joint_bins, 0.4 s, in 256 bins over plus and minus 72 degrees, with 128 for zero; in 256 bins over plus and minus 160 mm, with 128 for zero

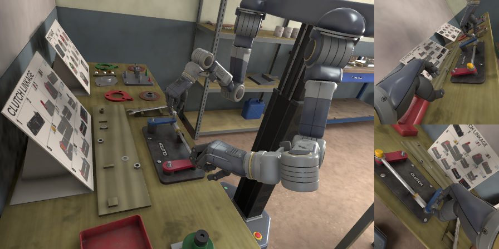R joints -55 9 35 115 -6 -85 1, 428 -60 90, 0 1 -100, 96 28 0, 4, tips 15 35 124, 15 63 125, 6 45 62, -10 43 56, -22 41 51. L joints 61 30 -27 80 79 -96 -73, 477 310 128, 26 -39 -89, -50 73 -46, 40, tips 15 -19 124, 24 -74 125, 6 -75 125, -10 -40 66, -22 -40 59. Torso joints 659. Base. Camera 741 694 527, -38 -77 -51, -92 36 15

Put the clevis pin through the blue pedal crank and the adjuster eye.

128 126 128 127 129 131 129 0 128 128 128 128 128 128 128 128 128 128 128 128 128 128 128 128 128 128 128 128 128 128 106 128 128 128 128 128 128 128 128 128 128 128 128 128 128 128 128 128 128 128
